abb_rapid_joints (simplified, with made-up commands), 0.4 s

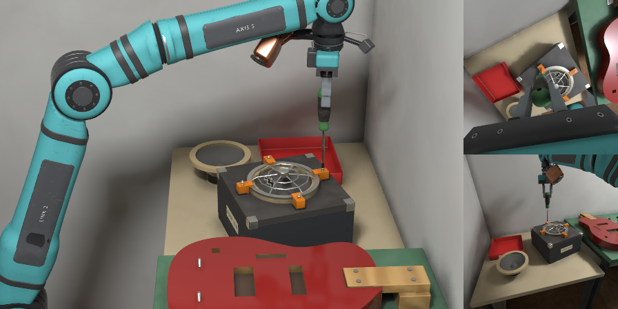R joints 24 16 65 0 99 -159, 742 -297 1107, 0 0 -100, -70 -71 0, 31. Base. Camera -357 -1456 1814, 52 72 -47, 81 -59 -2
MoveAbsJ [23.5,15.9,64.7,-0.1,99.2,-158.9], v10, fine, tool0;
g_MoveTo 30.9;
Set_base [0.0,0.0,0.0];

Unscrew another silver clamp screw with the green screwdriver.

MoveAbsJ [23.6,16.0,63.8,-0.1,100.0,-137.5], v20, fine, tool0;
g_MoveTo 0.1;
Set_base [0.1,0.1,0.0];
